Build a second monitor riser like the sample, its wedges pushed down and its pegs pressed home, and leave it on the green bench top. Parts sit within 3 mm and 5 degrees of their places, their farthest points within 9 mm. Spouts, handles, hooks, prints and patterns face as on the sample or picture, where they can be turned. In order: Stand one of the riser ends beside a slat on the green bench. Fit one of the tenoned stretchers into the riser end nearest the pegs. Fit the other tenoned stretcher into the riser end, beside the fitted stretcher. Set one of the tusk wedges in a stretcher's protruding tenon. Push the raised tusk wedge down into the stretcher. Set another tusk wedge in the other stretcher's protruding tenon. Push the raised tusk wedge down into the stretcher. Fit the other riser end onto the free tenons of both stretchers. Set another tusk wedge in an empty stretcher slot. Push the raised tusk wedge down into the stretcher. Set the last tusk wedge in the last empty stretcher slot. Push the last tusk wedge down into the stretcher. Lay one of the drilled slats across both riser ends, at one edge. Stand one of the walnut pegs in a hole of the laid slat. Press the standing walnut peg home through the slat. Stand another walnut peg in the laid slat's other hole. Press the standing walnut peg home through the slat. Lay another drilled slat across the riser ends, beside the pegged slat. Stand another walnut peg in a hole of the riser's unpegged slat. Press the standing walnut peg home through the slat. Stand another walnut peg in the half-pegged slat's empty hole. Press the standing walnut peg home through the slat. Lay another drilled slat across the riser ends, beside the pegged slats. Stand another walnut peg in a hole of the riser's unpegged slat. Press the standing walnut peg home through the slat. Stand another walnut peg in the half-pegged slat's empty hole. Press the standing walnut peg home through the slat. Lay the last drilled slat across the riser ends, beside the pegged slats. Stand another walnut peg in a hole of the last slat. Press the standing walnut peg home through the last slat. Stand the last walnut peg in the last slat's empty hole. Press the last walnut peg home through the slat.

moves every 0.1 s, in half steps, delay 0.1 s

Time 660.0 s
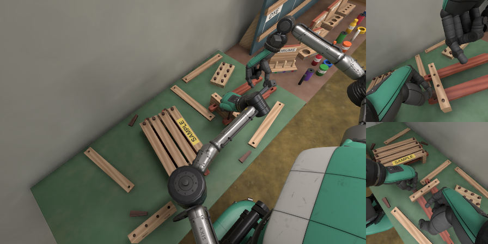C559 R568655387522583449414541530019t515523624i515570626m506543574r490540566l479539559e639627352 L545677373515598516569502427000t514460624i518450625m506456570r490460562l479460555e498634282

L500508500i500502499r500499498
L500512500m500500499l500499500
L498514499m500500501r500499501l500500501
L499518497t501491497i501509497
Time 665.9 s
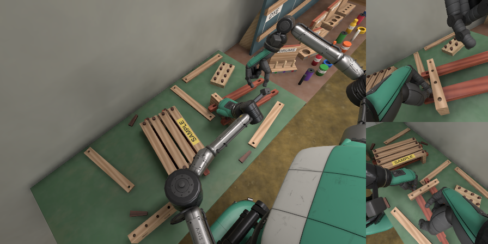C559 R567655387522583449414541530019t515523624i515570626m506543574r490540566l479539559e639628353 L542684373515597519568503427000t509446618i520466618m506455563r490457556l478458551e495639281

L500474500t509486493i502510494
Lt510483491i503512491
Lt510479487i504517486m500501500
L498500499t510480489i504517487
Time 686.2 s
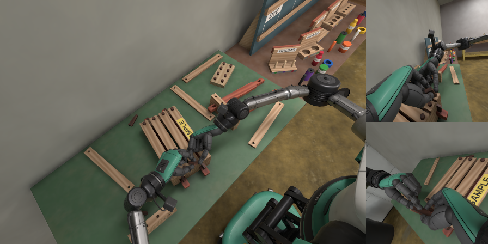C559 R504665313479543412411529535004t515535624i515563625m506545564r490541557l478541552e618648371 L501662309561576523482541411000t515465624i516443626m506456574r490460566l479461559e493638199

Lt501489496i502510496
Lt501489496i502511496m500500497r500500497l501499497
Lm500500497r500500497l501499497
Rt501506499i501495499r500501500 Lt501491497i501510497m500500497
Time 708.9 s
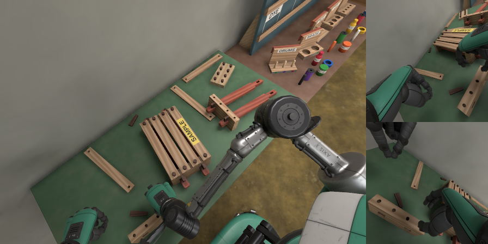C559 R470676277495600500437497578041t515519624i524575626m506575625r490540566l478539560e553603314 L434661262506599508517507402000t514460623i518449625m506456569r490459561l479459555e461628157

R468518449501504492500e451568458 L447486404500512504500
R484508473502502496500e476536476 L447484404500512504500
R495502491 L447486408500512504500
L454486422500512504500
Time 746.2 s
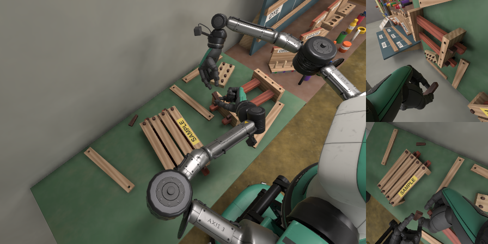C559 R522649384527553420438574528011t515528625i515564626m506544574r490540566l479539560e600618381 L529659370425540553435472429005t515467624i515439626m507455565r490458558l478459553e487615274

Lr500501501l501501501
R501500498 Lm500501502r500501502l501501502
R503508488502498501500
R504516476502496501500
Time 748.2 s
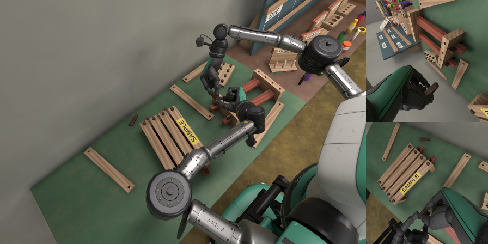C559 R524654377529554421437573527000t515536624i516556626m506544569r490540561l479540555e606619383 L529659370426541553434472430007t515469624i516438626m507456567r490458560l479460554e487615274

R499500502t501506498m500500497r500501498l500501498 L505496498t501505500i500494500m500500501r500500501l500500501
R488508512 L523488484t500507500i499492499m500500502r500500502l500501502
R480514524502502501500i501494498m500501499 L533478466501500498500i500494499m499499504r500500503l500501504
R510512537509504504500r499501499 L504478443498504490500i500497500m499499504e479486449
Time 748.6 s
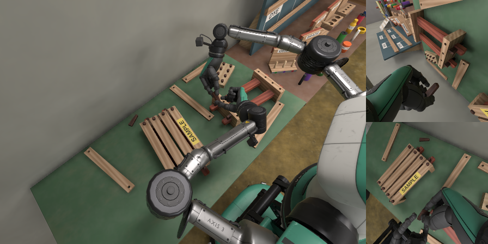C559 R523655378529554421437573527000t515535624i516556626m506544566r491541559l479541553e604620383 L531658369426541553434472430014t515474624i515432626m507456568r490459561l478460555e487615274

R548506550518508508500t501506499r499501500 L463484422493506482500m500500502r500500502e459496396
R574500555522512510500l500500501 L434490413493508477500m500500502r500500502l500500502e453510354
R584500557523512508500 L422496415492510474500m500500502e464524335
R585498560524512511500 L416494419493510473500e487528334
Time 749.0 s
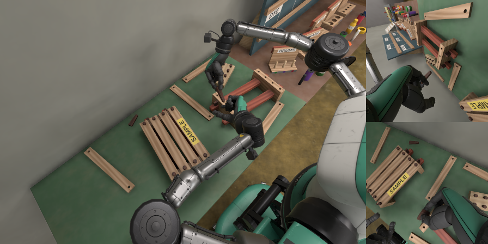C559 R530657388522563426436567538000t515535624i516556626m506545566r490542559l479541553e615619386 L526655354433551554429477434019t515477624i516429626m506456571r490459564l478461559e480614255

R585500560524512511500 L419496422493508473500m500500502r500501501l501500500e504528344
R585506560522512510500 L432498432493506477500e515524373
R585508560523512508500 L447496448495506482500r500501501
R585510560525510509500 L468496473498502490500
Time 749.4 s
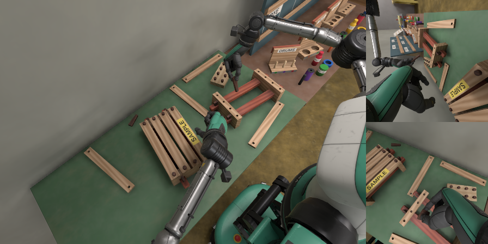C559 R546658400511575435436555553000t515535625i516556626m506545566r490542559l478541553e638619387 L511655339446564555422487439019t515477624i516429626m506456573r490459565l479461560e480620222

R585516560524510511500 L489500491
R585516560522512510500
R583518559522512510500 L500498500500500500500
R582522556523512508500 L500498500
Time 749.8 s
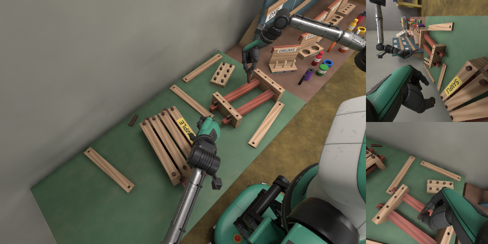C559 R564661414500586449437540567000t515535625i516556626m506545566r490542559l478541553e657623383 L506655334451568555420491440019t515477624i516429626m506456574r490460566l479461559e482622216

R582524556523510508500
R582526556523510508500
R580526556522512510500
R574530551522512510500
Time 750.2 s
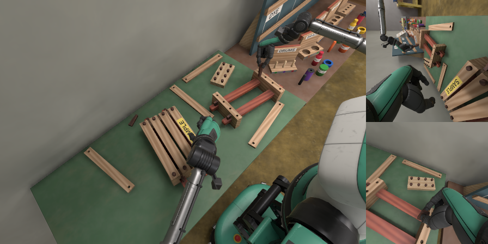C559 R584667428489594467442521579000t515535625i516556626m506545566r490542559l478541553e672628376 L506655334451568555420491440019t515477624i516429626m506456574r490460566l479461559e482622216

R563536541520510509500
R534542522
R505542502504502502500
R495528498
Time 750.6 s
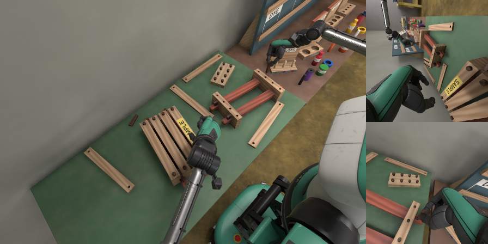C559 R596675438481596480447507584000t515535625i516556626m506545566r490542559l478541553e681630369 L506655334451568555420491440019t515477624i516429626m506456574r490460566l479461559e482622216

hold
hold
hold
hold
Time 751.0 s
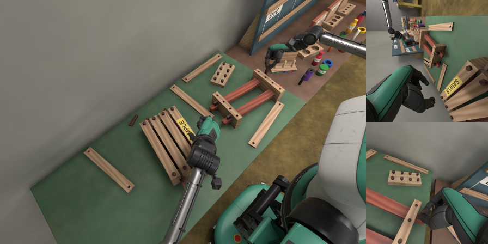C559 R596679437481596481447507585000t515535625i516556626m506545566r490542559l478541553e681631369 L506655334451568555420491440019t515477624i516429626m506456574r490460566l479461559e482622216

hold
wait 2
R496504498504504500500t502510497i502491497m500499500
R494510495508506501500t502515495i502486495m500500499r500500499l500500499
R495512496m500500498r500501498
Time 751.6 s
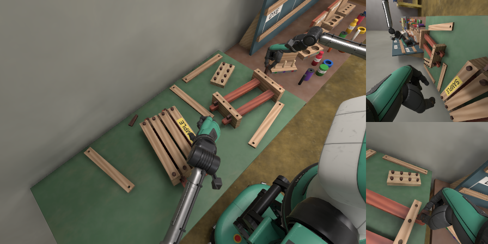C559 R595680437481597483449505586000t515536624i516556626m506544566r490542559l478541553e681631369 L506655334451568555420491440019t515477624i516429626m506456574r490460566l479461559e482622216

R499510497t502515495i503485494l500501498
R500510500i503485494m500500498r500501498
R500510500
hold
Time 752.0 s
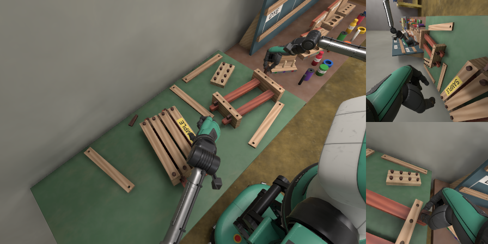C559 R595682437480597485449503586000t515536624i517555626m506545564r490543557l478542552e682631368 L506655334451568555420491440019t515477624i516429626m506456574r490460566l479461559e482622216

hold
hold
hold
L500500500
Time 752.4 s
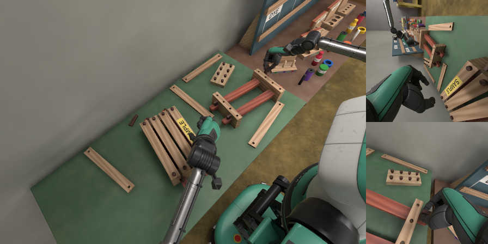C559 R595682437480597484449503586000t515536624i517555626m507545563r490543556l478542551e682631368 L506655334451568555420491440019t515477624i516429626m506456574r490460566l479461559e482622216

R500498500
R498494499
R498492499503504503500
R501494498507512508500
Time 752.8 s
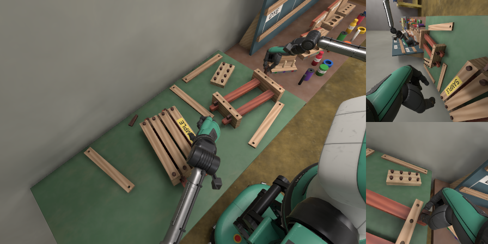C559 R594682437480597485450503586000t515536624i517555626m507545563r490543556l478542551e682631369 L506655334451568555420491440019t515477624i516429626m506456574r490460566l479461559e482622216

R503500497507514508500
R501506498502508505500
R500508500
R500508500500500500500t504515495
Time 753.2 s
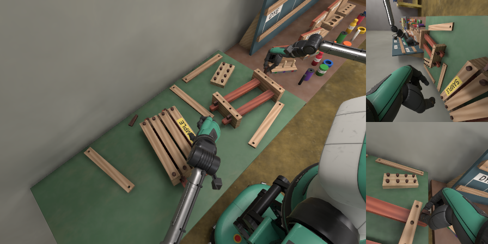C559 R595682437475596490456498590000t515536624i517555626m507545563r490543556l478542551e684631366 L506655334451568555420491440019t515477624i516429626m506456574r490460566l479461559e482622216

R500508500
hold
hold
hold
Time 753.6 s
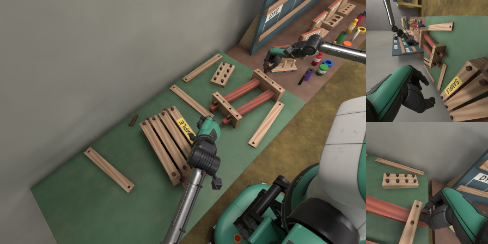C559 R595683437475596490456498590000t516536624i517555626m507545563r490543556l478542551e684631366 L506655334451568555420491440019t515477624i516429626m506456574r490460566l479461559e482622216

Rt504523491i503479491
R501506498t504530486i504473486
R501510498t505530486
R501512498t505530486
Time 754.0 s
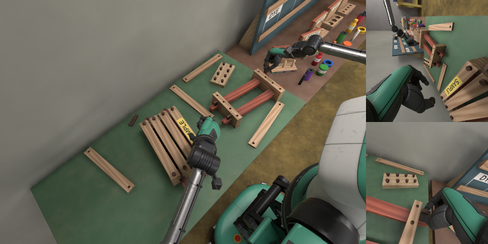C559 R594683437475596490456498590000t516536624i516555625m507545563r490543556l478542551e684631366 L506655334451568555420491440019t515477624i516429626m506456574r490460566l479461559e482622216

R503514499i506472486
R501516498
hold
hold
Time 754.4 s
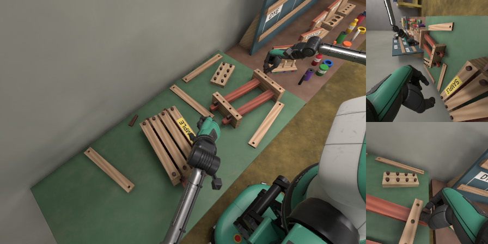C559 R595684437475596490456498590000t517537624i516555626m507545563r490543556l478542551e684631366 L506655334451568555420491440019t515477624i516429626m506456574r490460566l479461559e482622216

R502502501
Rt503528487i506471485
Rt502522491i505477490
R500500500t500508498i501492498
R498498499t500499500i500501500
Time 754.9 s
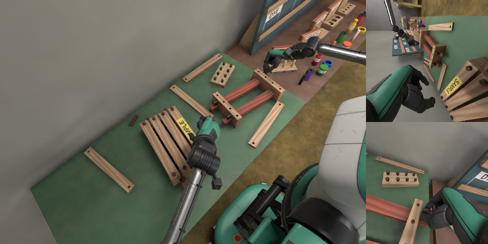C559 R595685437475596490456498590000t517537624i516555626m507545563r490543556l478542551e684631366 L506655334451568555420491440019t515477624i516429626m506456574r490460566l479461559e482622216

Rt500499500i500501500
R497498501t501498499i500501499
R499486502t501498499i500502499
R501472503t500496500i499505500m500500502r500499501l500499501
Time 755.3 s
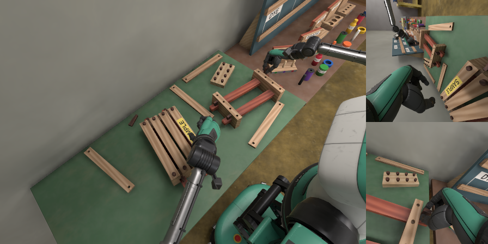C559 R594685437475596490456498590001t517535624i516557626m507545563r490543556l478542551e684631367 L506655334451568555420491440019t515477624i516429626m506456574r490460566l479461559e482622216

R501466503t498496500i499505500r500498504l500500503
R501468503t497501501i500497500m500499511r500498510l501497508
R501478503t498504501i501494500
R500490500t499505500
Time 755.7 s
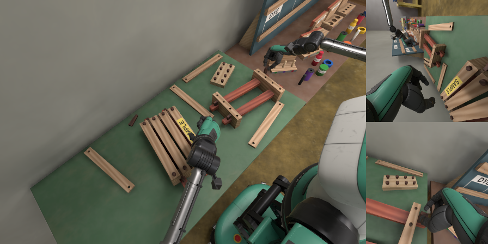C559 R594678437475596490456498590006t516531624i515561626m507544567r490541561l478541555e684631366 L506655334451568555420491440019t515477624i516429626m506456574r490460566l479461559e482622216

R500496500t500506500i501494500
Rt500506500i501494500
hold
Rt500505500
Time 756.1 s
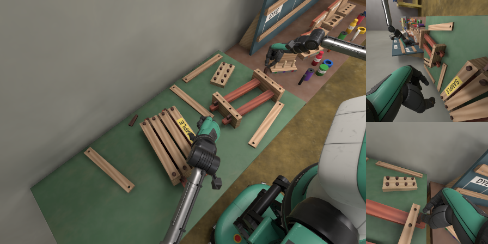C559 R594677438475596490456498590000t515537625i516555626m507544574r490541566l479539559e684631366 L506655334451568555420491440019t515477624i516429626m506456574r490460566l479461559e482622216

Rt501507498i501493498r500500499
Rt501515494i502484494m500500497r500500497l500501498
Rt501507497i501491497l501500497
Rt501504499i501495499m500500497r500500497l501500497
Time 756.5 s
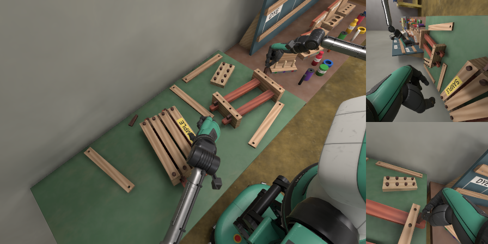C559 R594677438475596490456498590000t515541625i517551625m507544574r490541565l479539559e684631366 L506655334451568555420491440019t515477624i516429626m506456574r490460566l479461559e482622216

Rt500503499i501500500m500500497r500500497l500500498
Rt501505498i501499499m500500499r500500499l500501500
Rt501506498i501496499m500500499r500501499l500501500
R501504498m500500499
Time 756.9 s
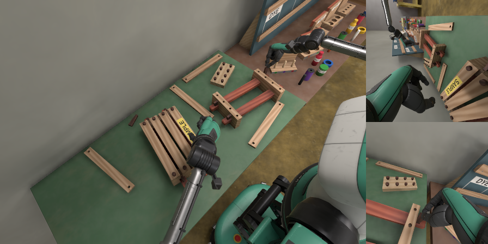C559 R594677438475596490456498590000t515540624i517552626m507544570r490540562l479539556e684631366 L506655334451568555420491440019t515477624i516429626m506456574r490460566l479461559e482622216

R503510499l500500499
R503516499r500500499
R501518498t500504498
R501524498t501514495i502486494
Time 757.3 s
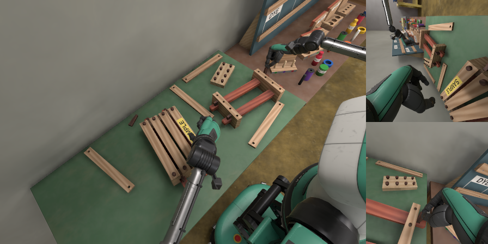C559 R595678438474596490456498590000t515541624i518552626m507544569r490541561l478540556e684631366 L506655334451568555420491440019t515477624i516429626m506456574r490460566l479461559e482622216

R503530499t503528487i505471485m500500499
R503536499499500497500t505539477i507460473m500500497r500501498l500501498
R503536497i507460473r500500497l501501498
R503530497t507536478i509458471m500500497r500501497l501501498
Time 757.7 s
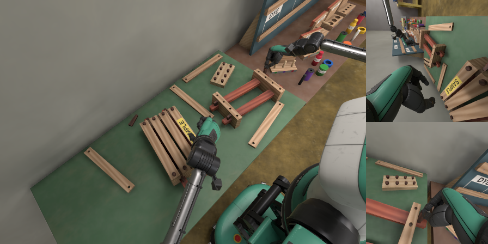C559 R595680437474596491456496590000t514545623i517552626m507544568r490541561l478540555e684631366 L506655334451567555420491440019t515477624i516429626m506456574r490460566l479461559e482622216

Ri509458472m500500497r500501497l500501498
Rm500501498
Rm500501498l500501498
R503524499t509534479r499501499
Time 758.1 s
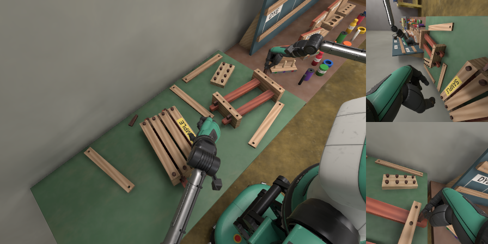C559 R595681437474596491456496590000t512546622i517552626m507545564r490542557l478542552e684631366 L506655334451567555420491440019t515477624i516429626m506456574r490460566l479461559e482622216

R503530499
R503536497
R504542495
R502542495
R502538495
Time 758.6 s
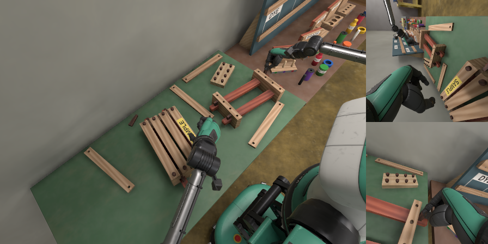C559 R595683437474596492456496590000t511546622i517551626m507545563r489543556l478542551e684631366 L506655334451567555420491440019t515477624i516429626m506456574r490460566l479461559e482622216

R504536495
R504536495
R503536497
R503538497
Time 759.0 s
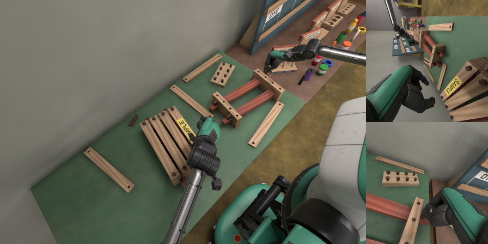C559 R595686436474596492456496590000t511546622i517551626m507545563r489543556l478542551e685631366 L506655334451567555420491440019t515477624i516429626m506456574r490460566l479461559e482622216

R504536495
R504532495
hold
hold
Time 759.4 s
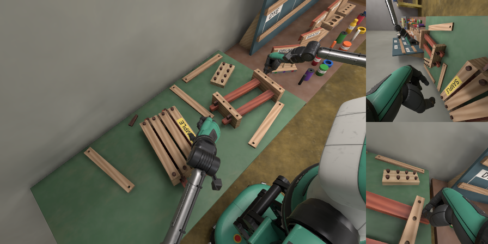C559 R595688436474596492456496590000t511546622i517551626m507545563r489543556l478542551e685631366 L506655334451567555420491440019t515477624i516429626m506456574r490460566l479461559e482622216

R504510500
R504494500499500497500
R502476501
R500458500502500501500t509532482i508461475
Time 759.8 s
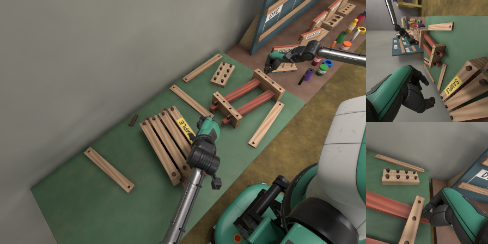C559 R596688436475596491456497590000t511546622i517551626m507545563r489543556l478542551e685631365 L506655335451568555420491440019t515477624i516429626m506456574r490460566l479461559e482622216

R500452500t510529484i507467479
R500460500502500501500t508505500i500501501m500499502r500499501l500499501
R500476500t508506499i500499500m500499503r500499502l501499502
Rt507501501i499504502m500498504r500499503l501499503
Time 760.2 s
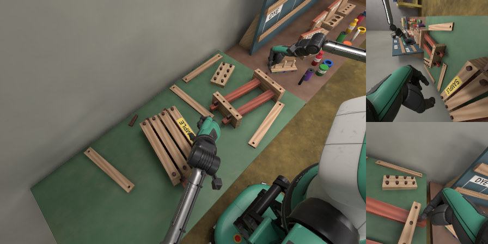C559 R596678436474596493456495590000t508554619i519536620m506545563r490542557l478542551e686631365 L506655334451568555420491440019t515477624i516429626m506456574r490460566l479461559e482622216

Rt507490505i498513505m500498506r500499504l501499504
Rm500499507r500499505l501498504
Rt507491504m500499507r500499505l500498504
Rt507493503m500500506r500499504l500499503 B501505500
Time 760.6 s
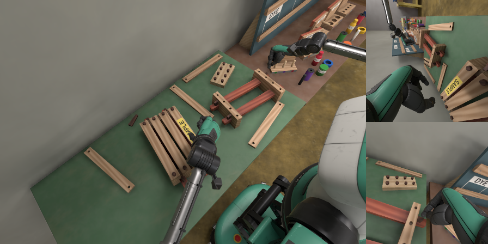C559 R596678436474596493456495590000t508550621i519541622m506544569r490541562l479540556e686631364 L506655334451568555420491440019t515477624i516429626m506456574r490460566l479461559e482622216

Rt506493503i499510503l500500502 B504515500
Rr500500502 B508527500
Rt506498501i500505502r501500500 B512538500
Ri501505503m500500498r500500498l501500498 B515548500
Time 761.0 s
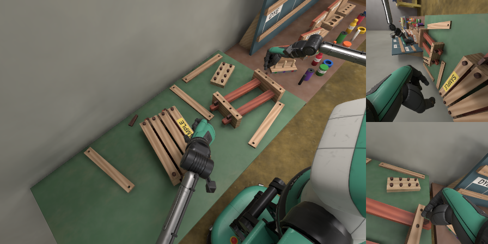C559 R589679433473596493456495590000t508549622i519541621m506544573r490540565l478539559e680631362 L500655331451567555420491440019t515477624i516429626m506456574r490460566l479461559e476622213

Rm500500497r500500497 B516555499
Rt505497502m500500497r500500497l501500498 B517559499
Rt504493503i500509503m500500499r500501499 B518560499
Rm500499501r500500501l500500501 B518559500
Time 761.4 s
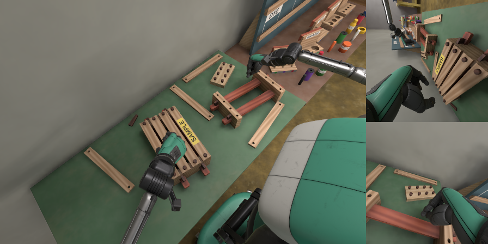C559 R566678421474596493456495590000t508549621i520542623m506544570r490540562l479539556e659631351 L476655319451568555420491441019t515477624i516429626m506456574r490460566l479461559e454622203

Rm500499502r500500502l500500502 B517556500
Rm500500503r500500503l500500502 B515550500
Rt504495502i501507503l500500502 B512542500
Rt503495502 B509532500
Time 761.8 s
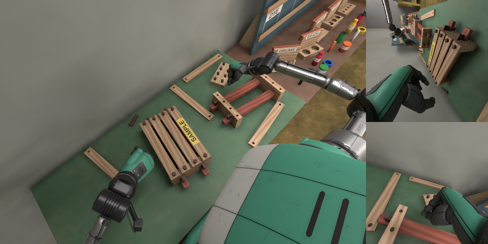C559 R543678410474596493457495590000t508547622i519544623m506543573r490540565l479539558e636631339 L453655309452568556420491441019t515477624i516429626m506456574r490460566l479461559e431622191

Rm500500501 B506520499
Rt503500500i501501501
Ri501500500m500500498r500500498l500500498
Rm500500497r500500497
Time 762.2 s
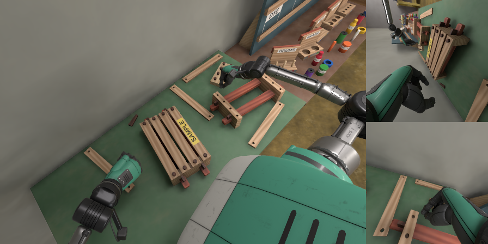C559 R537678407474596493457495590000t509547622i521547625m506544574r490541566l479539559e627631335 L447655305452568556420492441019t515477624i516429626m506456574r490460566l479461559e422622187

R502500501t502495502i500505502m500500498r500500498
Rt502496501m500500501r500500501l501500500
Rl500500501
Rm500500502r500500502l500500502
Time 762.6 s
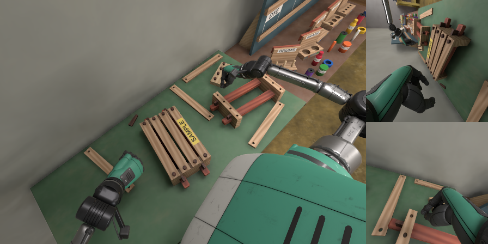C559 R538678407474596493457495590000t509545623i521547625m506544572r490541564l479539557e627631335 L448655306451568555420491441019t515477624i516429626m506456574r490460566l479461559e423622187

Rt502500500i500501500
Rt502505499i501496499
Rt503510497i502491497m500500498r500500498l501500499
Rt502505499i500498499m500500497r500500497l501501497
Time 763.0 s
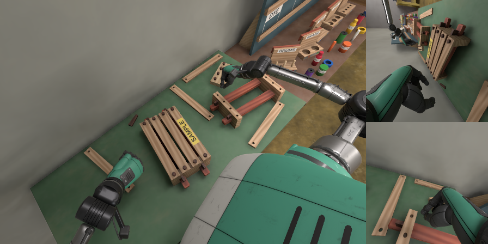C559 R537678407474596493457495590000t510544623i522547625m506544574r490541565l478539559e627631335 L448655306451568555420491441019t515477624i516429626m506456574r490460566l479461559e423622187

Rt501499501i498502501m500500497
Rt501496502i497505502l500500499
R492500499501498498500t502498501i500501501
R468498494503494497500t502492501i500506502m500500501r500500501l500500501
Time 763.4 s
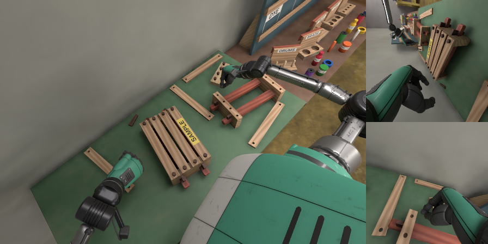C559 R537678407474596493457495590000t509546623i521548625m506544571r490541563l479540557e627631335 L448655306451568555420491441019t515477624i516429626m506456574r490460566l479461559e423622187

R439498490505492494500t502483501i499515502m500500503r500500502l500500502
R414498488509488491500t502479501i499520501m500500504
R399498486511484490500i498517500r500500502l500500502
R395498484512484488500t501492500r500500502
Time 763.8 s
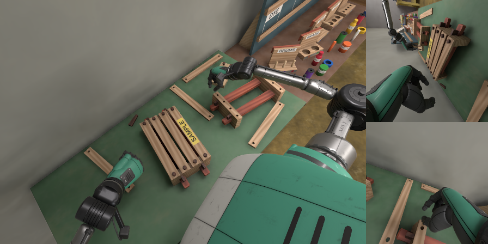C559 R523678405480598496449493586008t512530624i520563626m506544574r490541564l479539559e621631342 L448655306451568555420491441019t515477624i516429626m506456574r490460566l479461559e423622187

R395498484510484487500t501497501i498504500
R395500484509484489500t502499501
R394502481511484490500i498500499e415494539
R395504479512484488500i498500500e411490532
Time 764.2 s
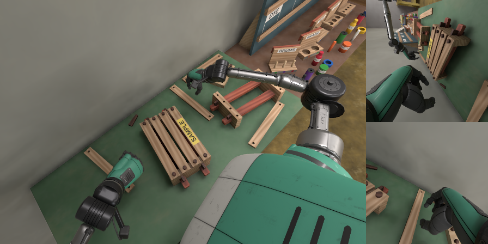C559 R500678402490599501439492578017t513525624i518569626m506544574r490540566l479540559e604631353 L448655306451568555420491441019t515477624i516429626m506456574r490460566l479461559e423622187

R396502478512482488500t501500500i498500500
R399506477512482488500
R399510477511484490500t501500500i498499500
R398512474511484490500t501500500
